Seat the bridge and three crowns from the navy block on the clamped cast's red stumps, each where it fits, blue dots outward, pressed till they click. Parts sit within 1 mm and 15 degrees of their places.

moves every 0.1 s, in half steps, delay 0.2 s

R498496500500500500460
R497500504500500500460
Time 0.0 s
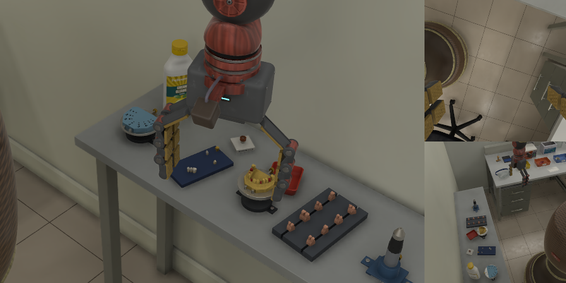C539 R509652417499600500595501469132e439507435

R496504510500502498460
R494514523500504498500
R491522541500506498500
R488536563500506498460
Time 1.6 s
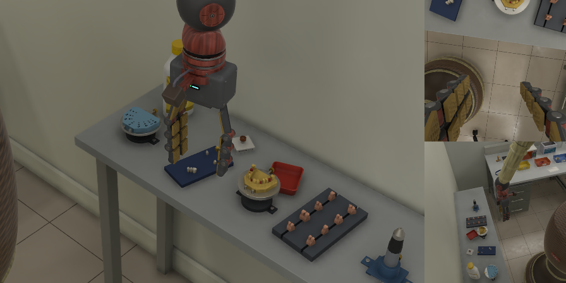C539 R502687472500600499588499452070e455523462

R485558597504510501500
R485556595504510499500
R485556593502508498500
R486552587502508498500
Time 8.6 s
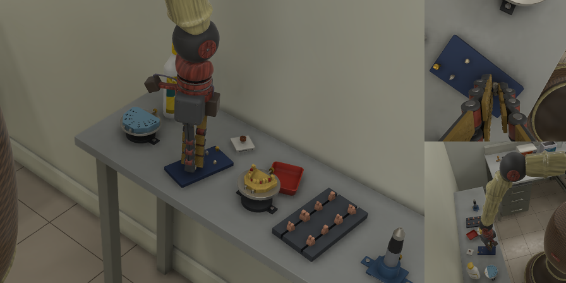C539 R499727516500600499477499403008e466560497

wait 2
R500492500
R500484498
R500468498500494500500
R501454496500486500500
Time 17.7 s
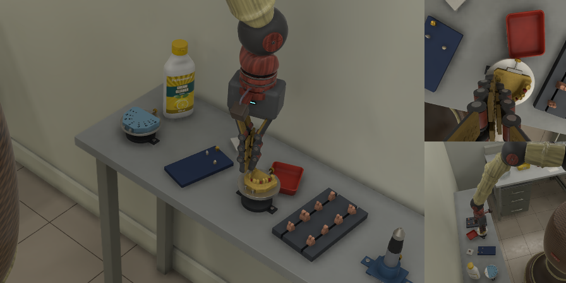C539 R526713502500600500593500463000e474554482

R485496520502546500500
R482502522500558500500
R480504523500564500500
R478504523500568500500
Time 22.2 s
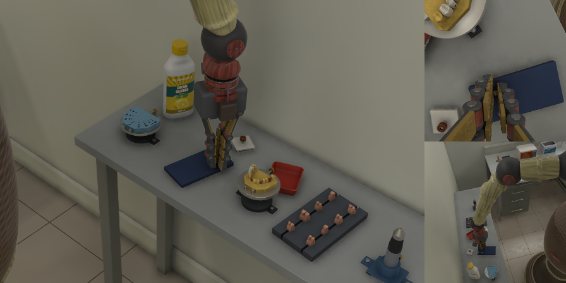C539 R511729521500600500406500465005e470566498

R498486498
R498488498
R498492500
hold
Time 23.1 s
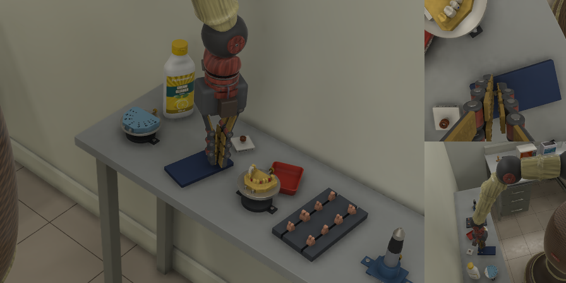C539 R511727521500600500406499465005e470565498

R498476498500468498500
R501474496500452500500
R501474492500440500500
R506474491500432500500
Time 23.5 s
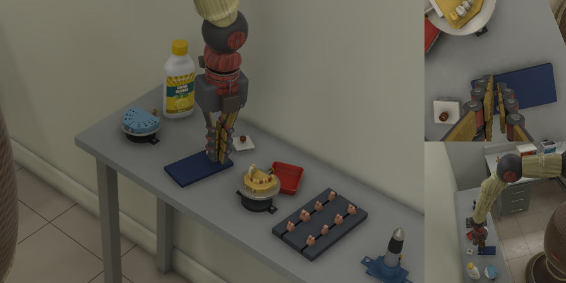C539 R511725521500600500411500454005e469562497

R504474488500430500500
R506476487500430500500
R508476487500430500500
R508478485498430500500
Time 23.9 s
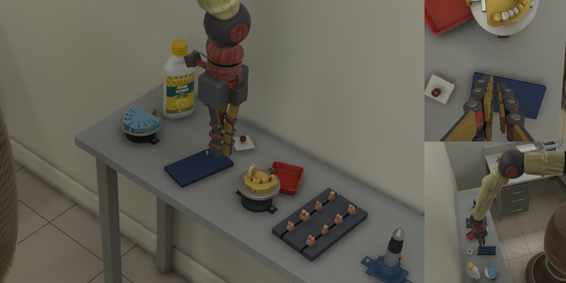C539 R512720520500600500441500419005e469558495

R509478483498430500500
R509480481500430500500
R509482481500430500500
R509482481500430498500
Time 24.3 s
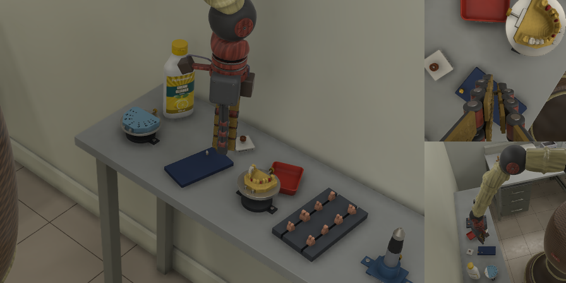C539 R514716517500600499487499401005e469555493

R511484481500430498500
R511484480498430500500
R511484480498430500500
R511484481500430500500
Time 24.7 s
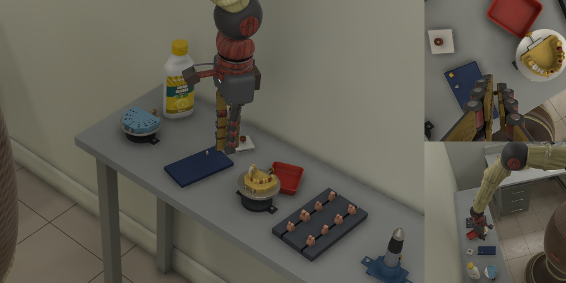C539 R517713513500600500536500407005e469553490

R509486479500430500500
R511486480500430500500
R511488480498430498500
R511488480498430498500
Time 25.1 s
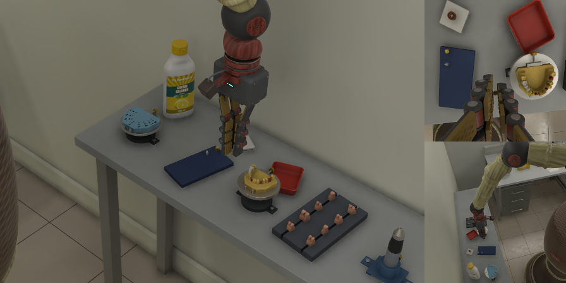C539 R519711509500600500577500436005e470551487

R510490477498430500500
R512488478500430500500
R512490478500430500500
R512490478500430500500
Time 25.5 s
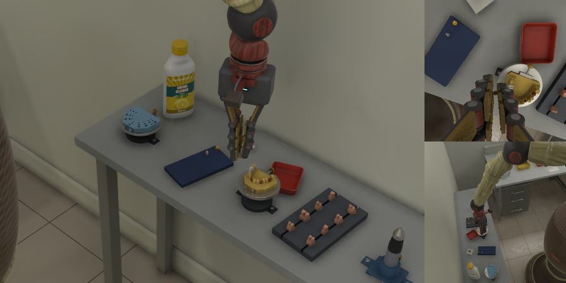C539 R522709505500600500598500481005e471550484

R512492478498430500500
R513492480500430498500
R511494480500430498500
R512496478500430500500
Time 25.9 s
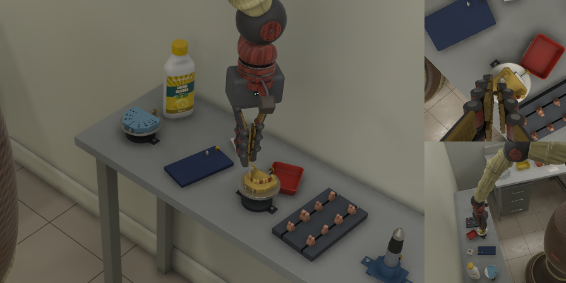C539 R525708500500600500595500530005e472550481

R512498478498430500500
R511502480498430500500
R506506485500430500500
R504510490500434500500
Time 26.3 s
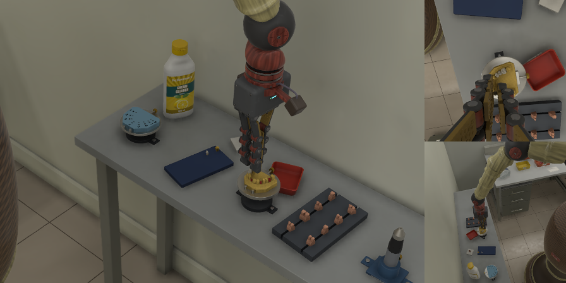C539 R528708496500600500569500572005e474550478

R503510494500442498500
R501508496500452498500
R498502498500468500500
R496498499500482500500
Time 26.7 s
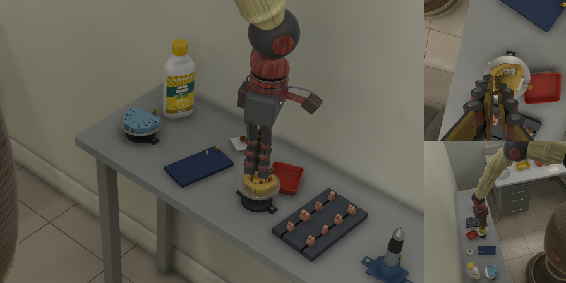C539 R530710494500600500529500596005e475552477

hold
hold
hold
R500502500
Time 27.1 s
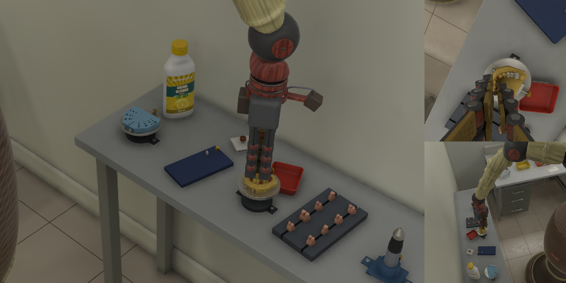C539 R529711494500600500513500599005e475553477

R502506500
R500508498
R500506498
R498504498
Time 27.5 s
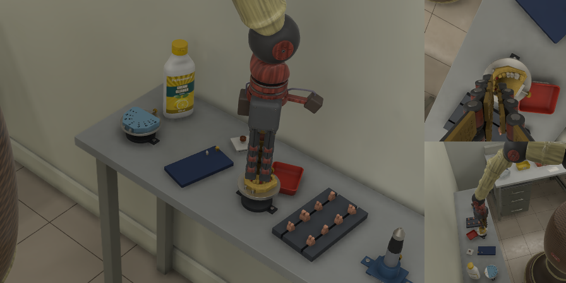C539 R530712494499600500513500599005e476554477

R498504500
R498502500
R498504500
R498502500
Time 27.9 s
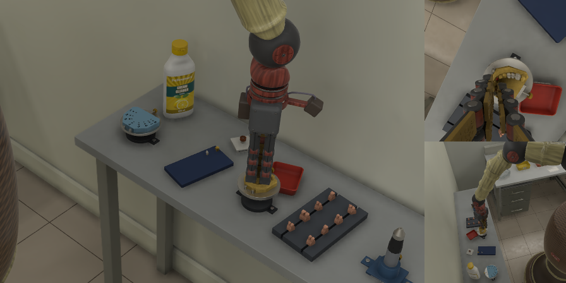C539 R530714494499600500513500599005e476556477

R498502500
hold
hold
R498498498500500500505
hold
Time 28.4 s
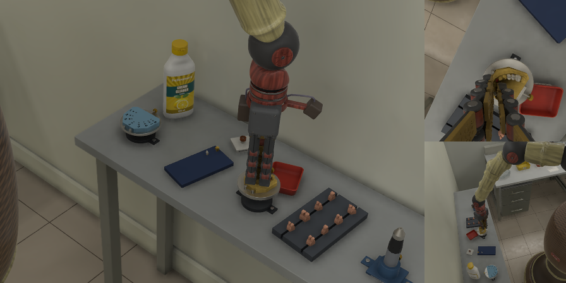C539 R530715494500600500513500599005e477557477

hold
hold
hold
hold
R498492500
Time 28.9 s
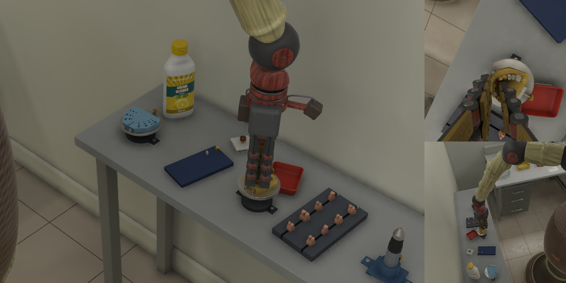C539 R530715494499600500513500599011e477557477

R498488500
R498484500
R498482500
R501484496
R506492489
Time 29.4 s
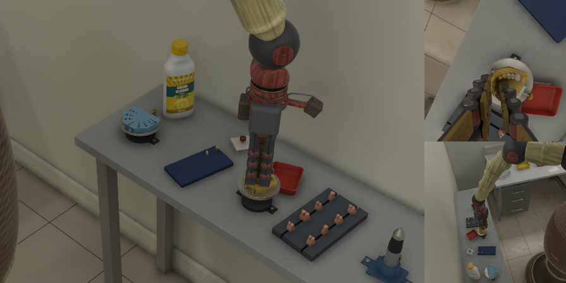C539 R530714494499600500513500599011e476556477

R506498487
hold
hold
R496494499500500498489
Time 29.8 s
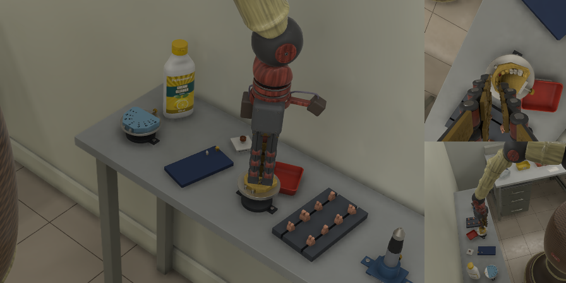C539 R531713492499600500513500599011e477555476

hold
R498496498
hold
hold
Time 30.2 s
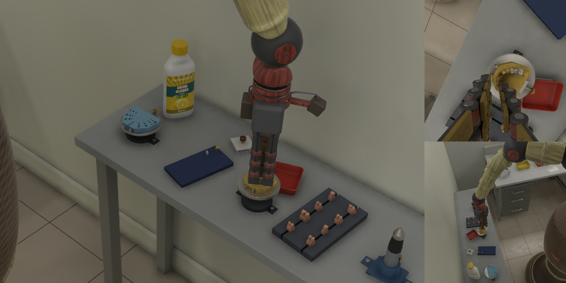C539 R531712492500600500513500599011e476554476

R498496500
hold
R498500500
R498506500
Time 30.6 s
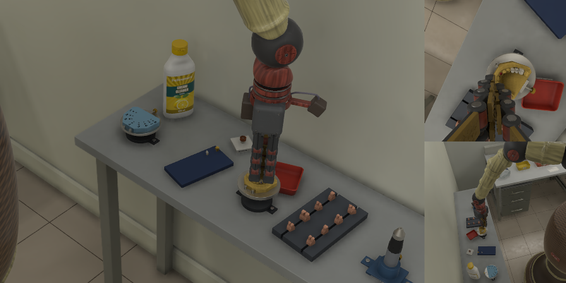C539 R531713492500600500513500599000e477555476

R498508500
R498508500
R498510498500500500500
R498516498
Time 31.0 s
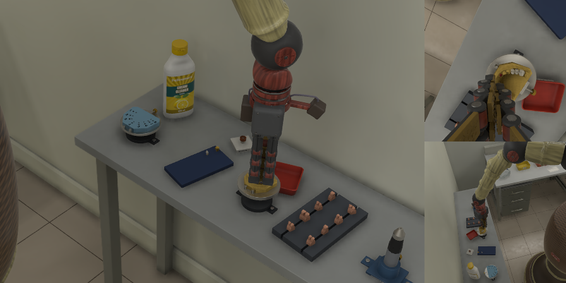C539 R531714492500600500513500599000e477556476

R498522498
R498528498
R498530498
hold
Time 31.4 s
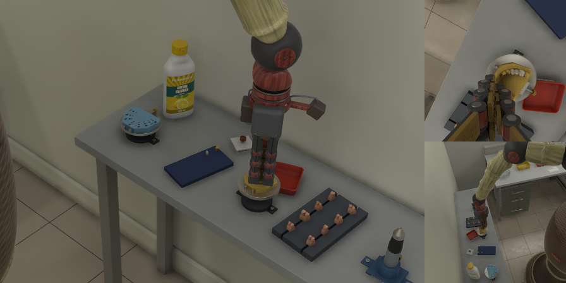C539 R531714492500600501513499599000e477557476

hold
R498510498
R498494498
R498488498
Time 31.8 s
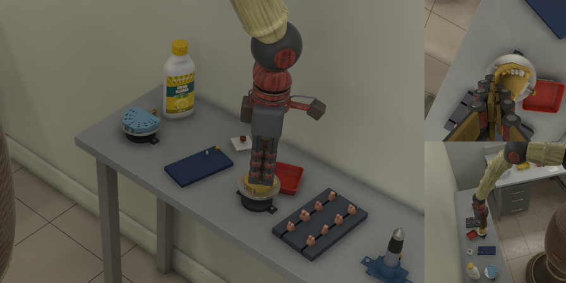C539 R531714492500600501513499599000e478557476

R496486499500502500513
R490480500500506500500
R491476505500514498500
R490480513500530498500
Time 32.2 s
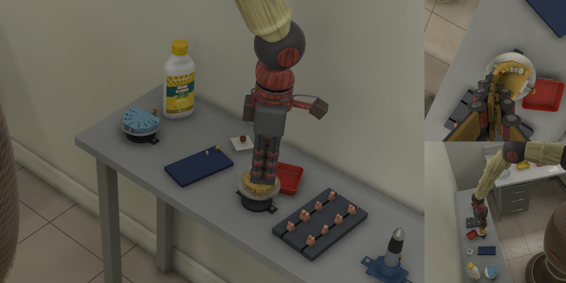C539 R532714492499600500514500599000e477556476

R489486520500546500500
R488490526500558502500
R485492528500564500500
R483496528500566500500
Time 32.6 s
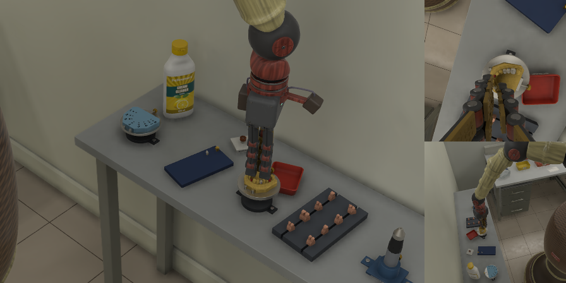C539 R530710495500600500533500594009e475553477

R483498530502566500500
R485498528502566500500
R485500528500566500500
R485500528500566500500
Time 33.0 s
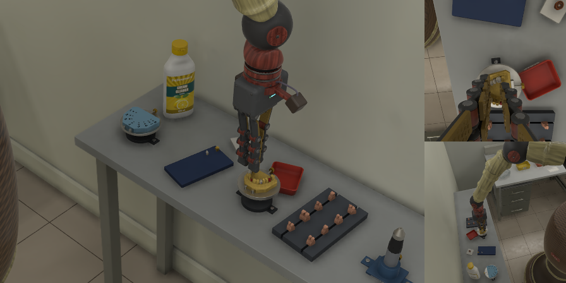C539 R527710501500600500572500570013e473552481

R485500528502568500500
R483500528502568500500
R483502528502566500500
R485502528500566500500
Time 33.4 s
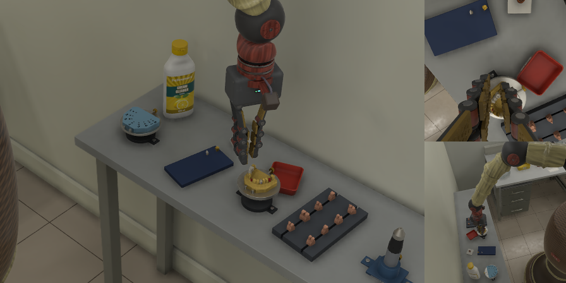C539 R525711507500600500596500529013e472553485

R485502528500566500500
R485502528500566500500
R484504526502566500500
R486504526502566500500
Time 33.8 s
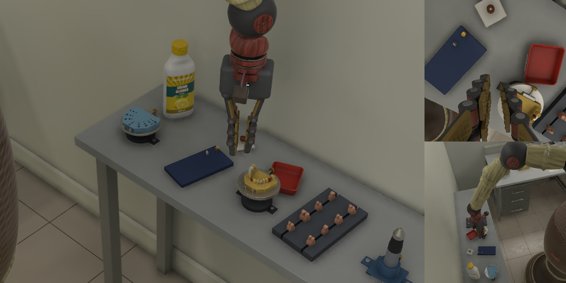C539 R522712513500600500598500481013e471554489

R486504526502566500500
R485506528500568500500
R483506528500568500500
R484508526502566500500
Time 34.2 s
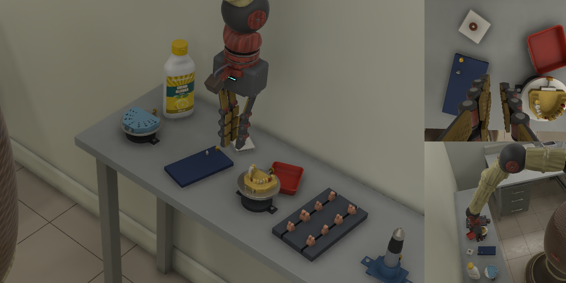C539 R519713519500600500579500439013e469555493

R488508524502566500500
R486510524502566500500
R486510526500566500500
R486514524500566500500
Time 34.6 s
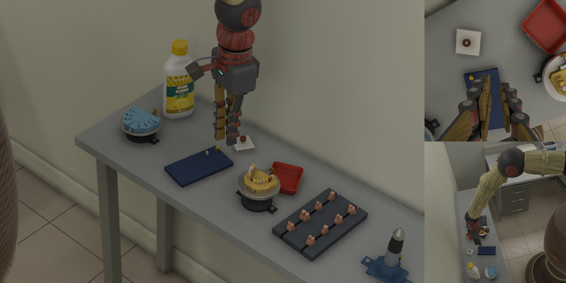C539 R516716524500600500541500409013e468557497

R488516522500566500500
R489518519502568500500
R492520513502568498500
R493522507502566500500
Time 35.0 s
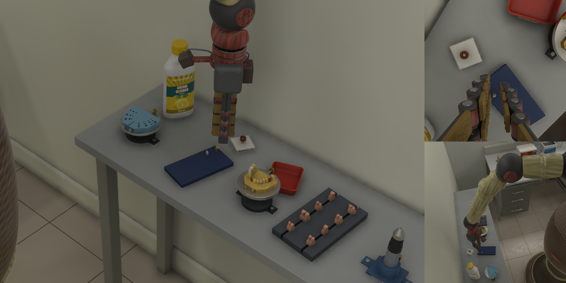C539 R514719530500600499495499400013e468560501

R493518505500562500500
R495514503500554500500
R498510502500544498500
R498504500502530498500
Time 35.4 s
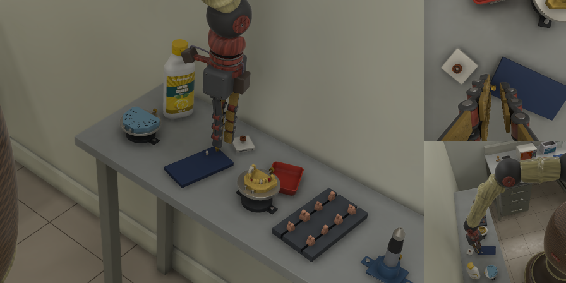C539 R513724532500600500450499413013e468564503

R498500500502516500500
R498498500500506500500
hold
hold
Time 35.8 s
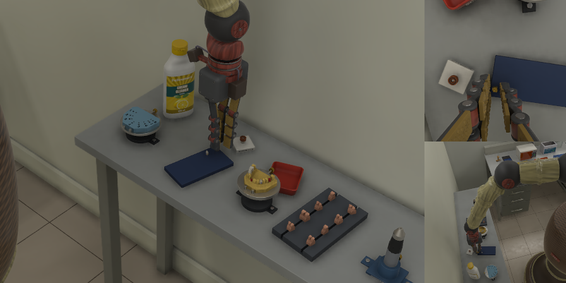C539 R513726532500600500432500427013e468566503

hold
R498500498
R498504498
R498508498
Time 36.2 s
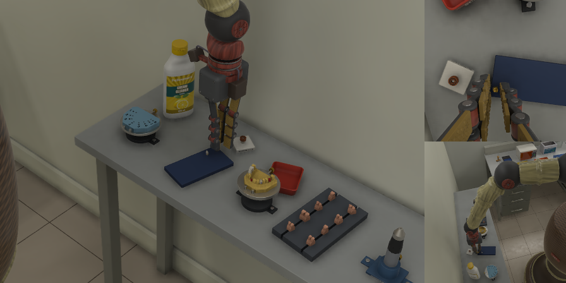C539 R513726533500600500431500428013e468566503

R498508498
R498506500
R498502500
R498500500
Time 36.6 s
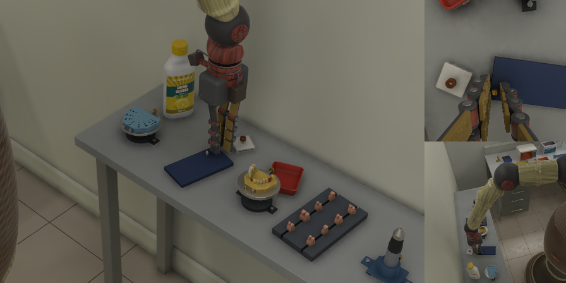C539 R513729532500600500431500428013e469568503

hold
R498498500500502500494
hold
hold
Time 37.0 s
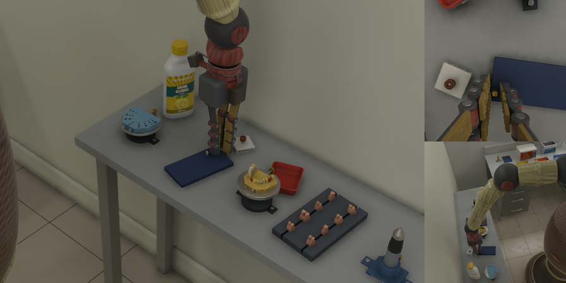C539 R513729532500600500431500428013e469569504

hold
hold
hold
R498494498500500500497
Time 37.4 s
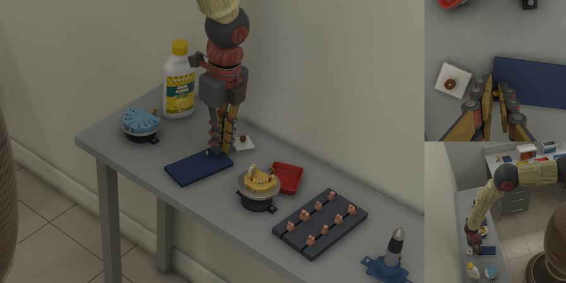C539 R513730532500600500430500428008e469569504

R498492498
R498488498
R494486497
R492486497
